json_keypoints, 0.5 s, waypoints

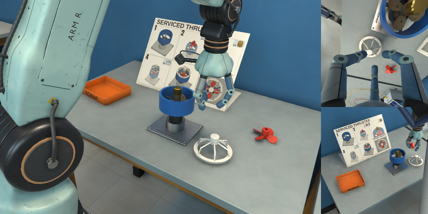R 419 42 161, 1 0 -100, 99 14 1, 41, tips 0 -29 146, 24 14 147, -24 15 147. Base. Camera -88 -391 521, 53 68 -51, 80 -60 2
{"arm": {"points": [417.7, 41.8, 280.5, 388.4, 37.2, 160.2, 449.1, 45.8, 160.8], "thumb": [0.0, -29.0, 146.4], "index": [24.5, 14.5, 146.5], "middle": [-24.4, 14.7, 146.7]}, "base": [0.0, 0.0, 0.000]}

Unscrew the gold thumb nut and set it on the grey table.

{"arm": {"points": [415.6, 85.9, 299.9, 396.3, 109.3, 179.8, 436.9, 63.2, 180.0], "thumb": [0.0, -29.1, 146.4], "index": [25.0, 14.7, 146.5], "middle": [-24.2, 14.7, 146.8]}}
